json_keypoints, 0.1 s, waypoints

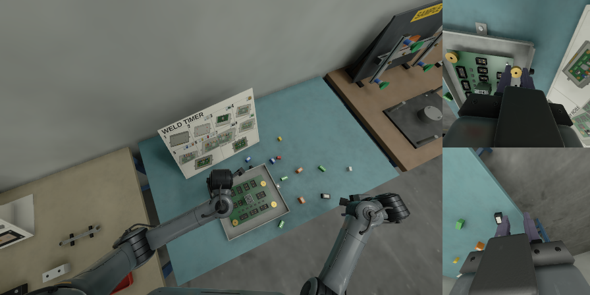R 261 -510 936, 0 0 -100, -100 0 0, 32. L 329 7 925, 0 0 -100, 92 39 1, 23. Base. Camera 216 2 1714, 36 1 -93, 3 -100 0
{"right": {"points": [261.3, -510.5, 1056.3, 286.6, -510.5, 936.2, 235.0, -510.2, 936.4]}, "left": {"points": [328.8, 6.4, 1044.7, 349.2, 15.2, 924.8, 309.4, -1.5, 924.6]}, "base": [0.0, 0.0, 0.000]}

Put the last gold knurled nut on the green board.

{"right": {"points": [261.0, -509.4, 1056.3, 286.8, -509.7, 936.3, 235.3, -509.2, 936.3]}, "left": {"points": [314.7, -1.9, 1036.7, 327.7, 8.4, 916.7, 302.4, -12.3, 916.6]}, "base": [0.2, -0.1, 0.000]}
